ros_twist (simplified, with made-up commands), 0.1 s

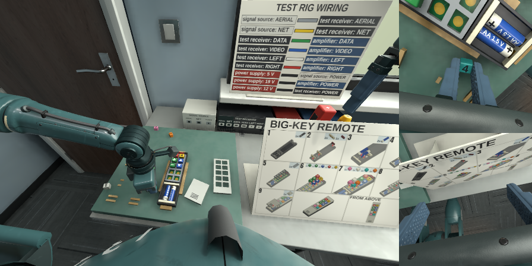R 379 -307 346, 1 1 -100, 0 -100 -1, 110. L 318 186 48, 0 1 -100, -94 -34 0, 17. Base. Camera 111 10 496, 72 9 -68, 12 -99 0

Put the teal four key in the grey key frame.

right_twist: {linear: {x: 0.000, y: 0.000, z: 0.000}, angular: {x: 0.00, y: 0.00, z: 0.00}}
right_gripper: {position: 0.110}
left_twist: {linear: {x: 0.000, y: 0.000, z: 0.076}, angular: {x: 0.00, y: 0.00, z: 0.00}}
left_gripper: {position: 0.011}
cmd_vel: {linear: {x: 0.000, y: 0.000}, angular: {z: 0.00}}
